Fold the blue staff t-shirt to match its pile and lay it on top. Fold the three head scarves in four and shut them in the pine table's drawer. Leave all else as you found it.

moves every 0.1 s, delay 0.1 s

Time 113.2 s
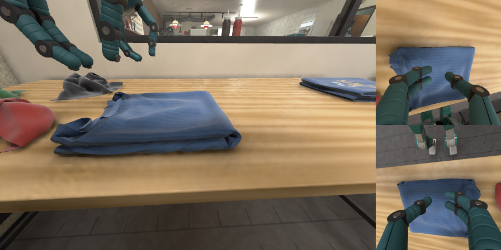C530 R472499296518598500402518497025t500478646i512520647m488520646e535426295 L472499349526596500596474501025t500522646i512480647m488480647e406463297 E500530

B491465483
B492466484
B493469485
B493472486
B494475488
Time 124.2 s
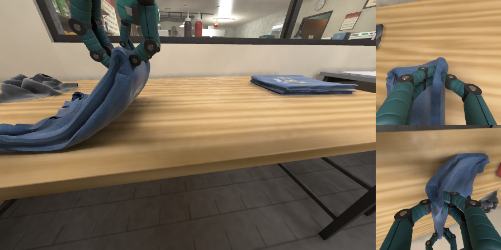C530 R474501309468588535406472483003t500489645i512511646m488508647e565431300 L467501358476583550597517517004t500510645i512490647m488487647e413450299 E500530

R499476500501500494500 L499476500501500491500
R499477500501500494500 L499477500501500492500
R499476500501500494500 L499477500502500492500
R500477500501500495500 L499477500502500491500
R500477500501500495500 L499477500501500491500
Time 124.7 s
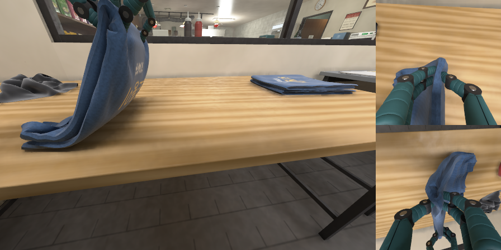C531 R474488309477590537403483482003t500489645i512511646m488508647e561422297 L467488358490585552599501517004t500510645i512490647m488488647e406446295 E500530

R500477500501501495500e494486492 L499477501501500491500
R500476500501501496500e494485491 L500476501502500491500
R500476500501500496500e495486491 L500476500502500492500
R501477500501500495500 L500477500501500492500
R501478500500500495500 L500477500501500491500
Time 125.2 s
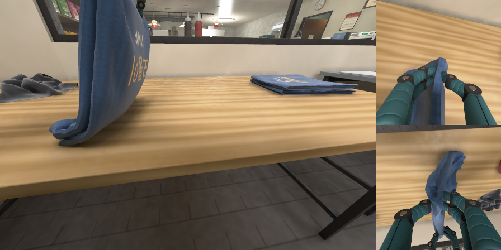C531 R474474309485591539402491483003t500489645i512510646m488508647e558414292 L467475358504584555597484517004t500510645i512490647m488488647e401443292 E500530

R501477501500500495500 L501476500502500491500
R502476501501500496500 L501477501502500491500
R502476500501500496500 L501477501501500492500
R502477500501500495500 L501477500501500492500
R502477501501500495500e494488490 L501477500502500491500
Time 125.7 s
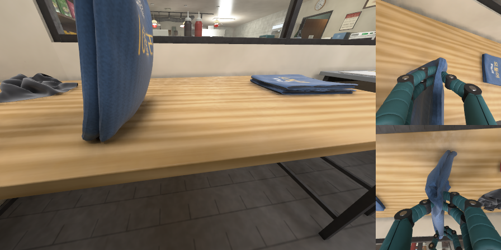C531 R475462309493592540402500483003t500489645i512510645m488508647e555409289 L468461358518580557593468516004t500510645i512490647m488488646e398441289 E500530

R502477501501500495500 L501477500502499491500
R502477500501500496500 L501478500501500492500
R503477500501500496500 L502478501501500491500
R503476501501500495500 L502477501502500491500e496495495
R503477501501500495500 L502477500502500491500i500514494e498493496
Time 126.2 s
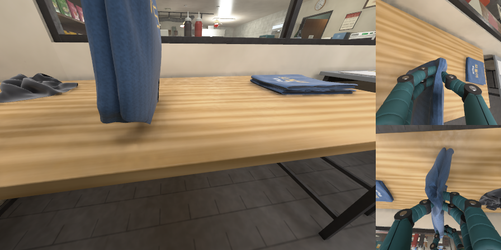C531 R477449310500591541402508482003t500489645i512510645m488508647e552404284 L469449359531575559587452515004t500510645i512490647m488488646e396439287 E500530

R502478500501500496500 L501478500502500492500
R502483500501500497500 L501483500501500494500
R501488501501500498500 L501488501501500496500
R501495501 L501495501
R500499500500501499500 L501499500500500499500
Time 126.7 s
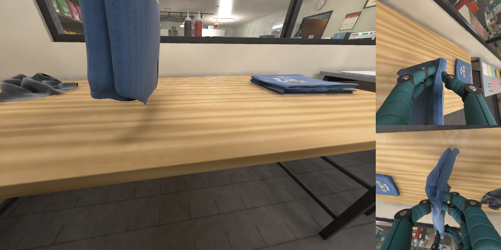C531 R478439310505590542403514482003t500489645i512510645m488508647e549401280 L470439359539569561581443514004t500510645i512490647m488488646e395437285 E500530

hold
hold
hold
hold
hold
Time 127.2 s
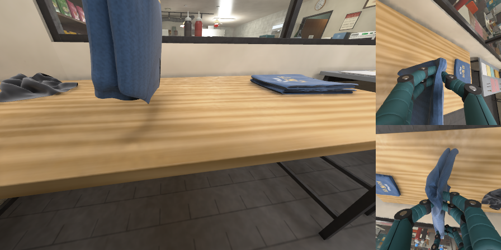C531 R478439310506590542403515483003t500489645i512510645m488508647e548401280 L470439359539569561580442514004t500510645i512490647m488488646e395437285 E500530

hold
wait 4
B501498500
B503495500
B505492499
R502500501 L501500501 B506489499
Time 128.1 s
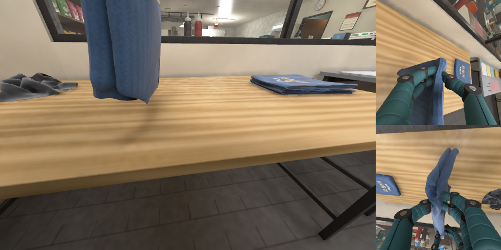C530 R478439310506590542403515483003t500489645i512510645m488508647e548401280 L470439359539569561580442514004t500510645i512490647m488488646e395437285 E500530

B507487499
B508485499
B509483499
B510480498
B512478498
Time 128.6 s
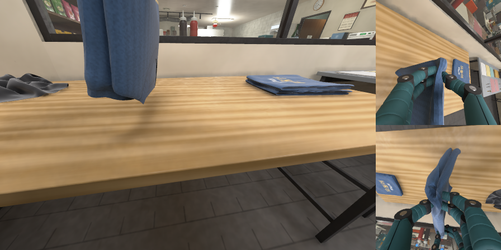C530 R478439310506590542403515483003t500489645i512510645m488508647e548401280 L470439359539569561580442514004t500510645i512490647m488488646e395437285 E500530

B513476498
B514474498
B515472498
B516470498
B516469498
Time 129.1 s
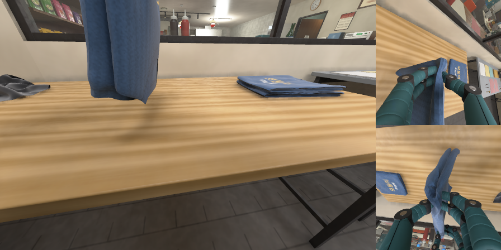C530 R478439310506590542403515483003t500489645i512510645m488508647e548401280 L470439359539569561580442514004t500510645i512490647m488488646e395437285 E500530

B517467497
B518465497
B519465497
B520464497
B520463497
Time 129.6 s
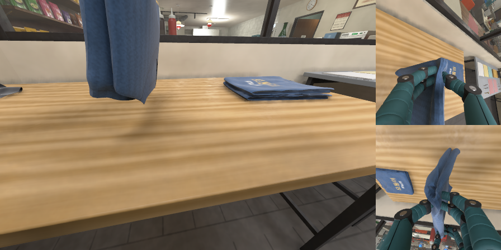C531 R478439310506590542403515483003t500489645i512510645m488508647e548401280 L470439359539569561580442514004t500510645i512490647m488488646e395437285 E500530

B520462498
B521461497
B521460497
B521461497
B521461497
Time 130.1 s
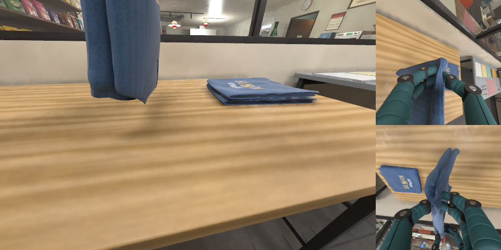C531 R478439310506590542403515483003t500489645i512510645m488508647e548401280 L470439359539569561580442514004t500510645i512490647m488488646e395437285 E500530

B521461497
B520461497
B520461497
B520462497
B520463497
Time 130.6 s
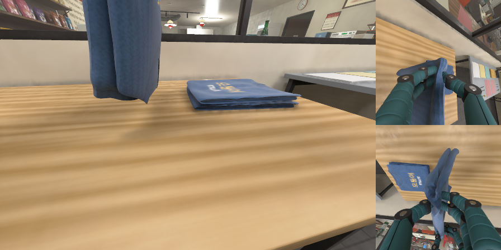C531 R478439310506590542403515483003t500489645i512510645m488507647e548401280 L470439359539569561580442514004t500510645i512490647m488488646e395437285 E500530

B519464497
B519465497
B518466498
B517468498
B516470498
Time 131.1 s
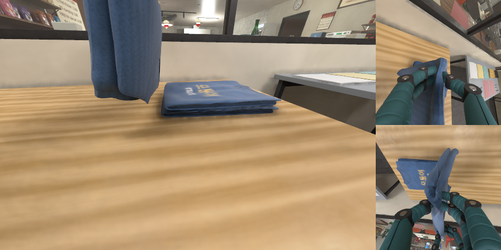C531 R478439310506590542403515483003t500489645i512510645m488507647e548401280 L470439359539569561580442514004t500510645i512490647m488488646e395437285 E500530

B515471498
B515473498
B514474498
B512476498
B511479498
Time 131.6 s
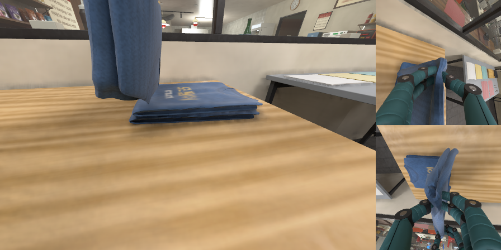C531 R478439310506590542403515483003t500489645i512510645m488507647e548401280 L470439359539569561580442514004t500510645i512490647m488488646e395437285 E500530

B510481498
B509483499
B508486499
B507488499
B505491499
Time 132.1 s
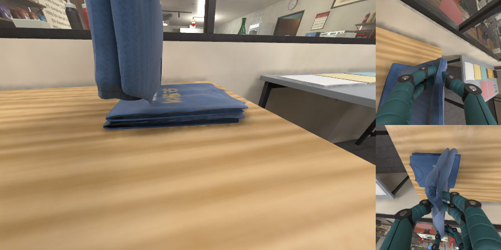C531 R478439310506590542403515483003t500489645i512510645m488507647e548401280 L470439359539569561580442514004t500510645i512490647m488488646e395437285 E500530

B503493499
B502496500
hold
hold
hold
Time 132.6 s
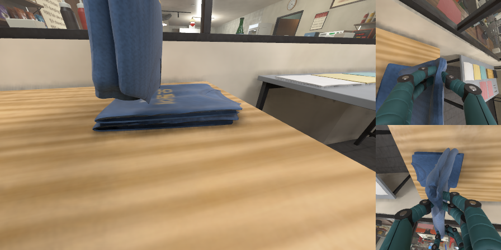C531 R478439310506590542403515483003t500489645i512510645m488507647e548401280 L470439359539569561580442514004t500510645i512490647m488488646e395437285 E500530

hold
hold
hold
hold
hold
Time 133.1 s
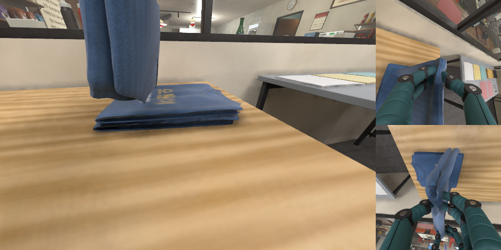C531 R478439310506590542403515483003t500489645i512510645m488507647e548401280 L470439359539569561580442514004t500510645i512490647m488488646e395437285 E500530

hold
hold
hold
hold
hold
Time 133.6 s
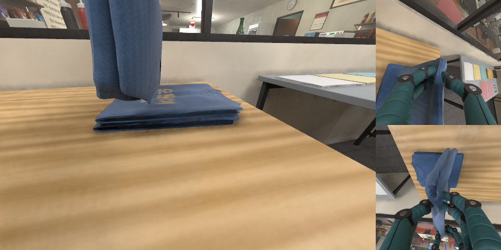C531 R478439310506590542403515483003t500489645i512510645m488507647e548401280 L470439359539569561580442514004t500510645i512490647m488488646e395437285 E500530

hold
hold
hold
R501500500 L501500500
R504500501 L504500501
R509500503 L509500503
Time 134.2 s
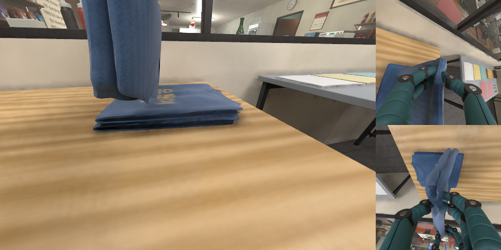C531 R479439310506590542403515483003t500489645i512510645m488507647e548401280 L470439359539569561580442514004t500510645i512490647m488488646e395437285 E500530

R516500505 L516500505500500499500
R521500507 L521499507
R523499507 L523499508500500498500
R524499507500500499500 L523500508
R523500507 L523500507501500499500
